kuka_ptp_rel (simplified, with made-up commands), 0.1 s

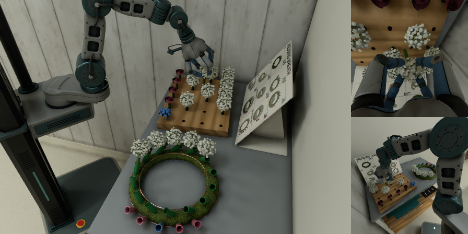R joints 42 -23 8 107 2 39 -24, 618 -266 165, 41 -16 -90, 91 10 39, 45, tips 0 -29 156, 33 0 157, 0 35 158, -31 0 156. Torso joints 583. Base. Camera -19 -1117 796, 38 66 -65, 86 -51 -2

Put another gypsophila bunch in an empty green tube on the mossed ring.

PTP_REL {A1 0.81, A2 0.14, A3 -1.89, A4 -0.70, A5 0.62, A6 5.09, A7 -4.03}
GRIP(30.0)
